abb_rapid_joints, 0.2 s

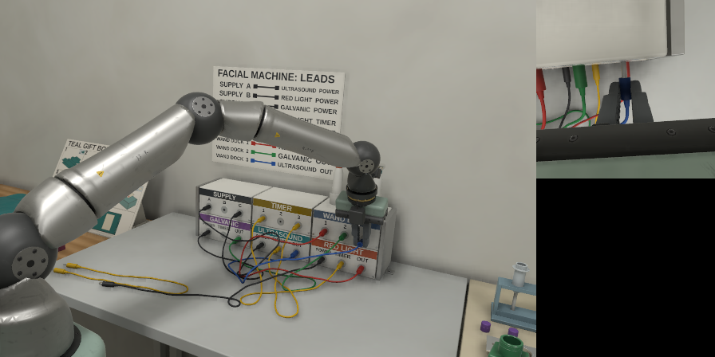R joints 7 58 -43 63 53 62 -58, 697 -298 110, 30 3 -95, 10 -100 0, 12. Torso joints 526. Base. Camera -280 -630 509, 82 51 -25, 53 -84 4
MoveAbsJ [6.6,57.9,-43.3,62.8,53.2,61.9,-58.2], vmax, fine, tool0;
g_MoveTo 12.2;
Set_torso [525.9];
Set_base [0.0,0.0,0.0];

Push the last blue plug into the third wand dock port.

MoveAbsJ [7.1,59.2,-43.0,59.9,53.1,62.5,-56.6], vmax, fine, tool0;
g_MoveTo 0.4;
